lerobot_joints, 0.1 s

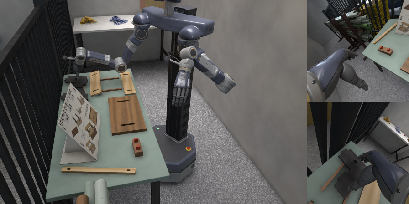R joints 38 37 -19 79 -26 -103 82, 463 -517 88, 13 -5 -99, -34 -94 0, 96, tips 15 -10 124, 21 104 125, 4 104 125, -13 105 122, -28 103 103. L joints 95 61 -61 134 50 -101 50, 359 380 251, 13 -3 -99, -82 -56 -9, 96, tips 15 12 123, 21 -106 124, 4 -106 125, -13 -107 122, -28 -104 102. Torso joints 566. Base. Camera 1166 1066 916, -57 -61 -55, -73 68 0
{"right_j1.pos": 38.5, "right_j2.pos": 36.6, "right_j3.pos": -19.2, "right_j4.pos": 79.0, "right_j5.pos": -26.4, "right_j6.pos": -103.4, "right_j7.pos": 82.2, "right_grip.pos": 100, "right_thumb_x.pos": 15.1, "right_thumb_y.pos": -10.1, "right_thumb_z.pos": 123.6, "right_index_x.pos": 21.0, "right_index_y.pos": 103.7, "right_index_z.pos": 124.9, "right_middle_x.pos": 4.0, "right_middle_y.pos": 104.2, "right_middle_z.pos": 125.3, "right_ring_x.pos": -12.5, "right_ring_y.pos": 104.6, "right_ring_z.pos": 121.7, "right_little_x.pos": -28.2, "right_little_y.pos": 103.1, "right_little_z.pos": 102.9, "left_j1.pos": 95.4, "left_j2.pos": 61.4, "left_j3.pos": -61.5, "left_j4.pos": 134.0, "left_j5.pos": 50.4, "left_j6.pos": -100.8, "left_j7.pos": 49.9, "left_grip.pos": 100, "left_thumb_x.pos": 15.0, "left_thumb_y.pos": 12.0, "left_thumb_z.pos": 123.1, "left_index_x.pos": 21.1, "left_index_y.pos": -105.6, "left_index_z.pos": 124.2, "left_middle_x.pos": 4.0, "left_middle_y.pos": -106.2, "left_middle_z.pos": 125.3, "left_ring_x.pos": -12.6, "left_ring_y.pos": -106.9, "left_ring_z.pos": 121.5, "left_little_x.pos": -28.2, "left_little_y.pos": -104.4, "left_little_z.pos": 102.2, "t1.pos": 565.8, "forward.pos": 0.0, "left.pos": 0.0, "turn_left.pos": 0.0}

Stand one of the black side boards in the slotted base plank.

{"right_j1.pos": 38.0, "right_j2.pos": 41.4, "right_j3.pos": -16.3, "right_j4.pos": 68.9, "right_j5.pos": -27.6, "right_j6.pos": -103.6, "right_j7.pos": 89.0, "right_grip.pos": 100, "right_thumb_x.pos": 15.0, "right_thumb_y.pos": -10.2, "right_thumb_z.pos": 123.9, "right_index_x.pos": 20.9, "right_index_y.pos": 103.9, "right_index_z.pos": 125.1, "right_middle_x.pos": 3.9, "right_middle_y.pos": 104.3, "right_middle_z.pos": 125.3, "right_ring_x.pos": -12.6, "right_ring_y.pos": 104.7, "right_ring_z.pos": 121.6, "right_little_x.pos": -28.1, "right_little_y.pos": 103.3, "right_little_z.pos": 103.2, "left_j1.pos": 95.3, "left_j2.pos": 61.4, "left_j3.pos": -61.5, "left_j4.pos": 134.0, "left_j5.pos": 50.4, "left_j6.pos": -100.8, "left_j7.pos": 49.9, "left_grip.pos": 100, "left_thumb_x.pos": 15.0, "left_thumb_y.pos": 11.9, "left_thumb_z.pos": 123.1, "left_index_x.pos": 21.1, "left_index_y.pos": -105.6, "left_index_z.pos": 124.2, "left_middle_x.pos": 4.0, "left_middle_y.pos": -106.2, "left_middle_z.pos": 125.3, "left_ring_x.pos": -12.6, "left_ring_y.pos": -106.9, "left_ring_z.pos": 121.5, "left_little_x.pos": -28.2, "left_little_y.pos": -104.3, "left_little_z.pos": 102.2, "t1.pos": 565.8, "forward.pos": -0.1, "left.pos": 0.1, "turn_left.pos": 0.0}
